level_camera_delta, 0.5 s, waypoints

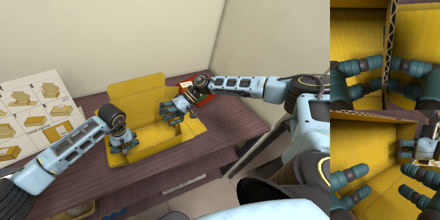R -4 476 375, -71 62 -34, -57 -78 -26, 40, tips 19 -28 112, 19 28 112, -19 28 113, -19 -28 113. L -176 568 294, -1 100 0, -91 0 -41, 0, tips 18 5 106, 19 -8 107, -19 -8 107, -19 5 106. Base. Camera 575, 0 74 68, 100 0 0

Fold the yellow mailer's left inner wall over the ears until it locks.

R499501501500500500499t500500500i500500500m500500500r500499500 L498516500499500500500t500495498i500509494m500508495r500493495 B500500500
